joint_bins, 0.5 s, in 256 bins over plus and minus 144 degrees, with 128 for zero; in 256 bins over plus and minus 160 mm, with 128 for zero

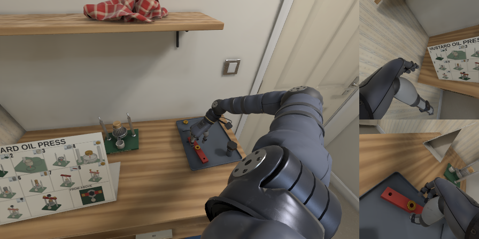R joints 26 88 -59 84 136 -54 -98, 379 -496 64, 0 0 -100, 39 92 0, 31, tips 15 15 124, 15 78 126, 7 44 74, -10 40 66, -21 39 60. L joints 89 51 -56 105 68 -98 45, 556 253 428, 0 0 -100, -100 0 0, 96, tips 15 12 123, 21 -106 124, 4 -106 125, -13 -107 122, -28 -104 102. Torso joints 798. Base. Head -47 41. Camera 108 -62 668, 51 -55 -66, -73 -68 0

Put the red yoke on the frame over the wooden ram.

126 126 127 128 129 133 124 73 128 128 128 128 129 128 128 128 128 128 128 128 128 129 128 128 128 128 128 128 128 128 255 128 128 128 128 128 128 128 128 128 128 128 128 128 128 128 128 128 128 128 128 128
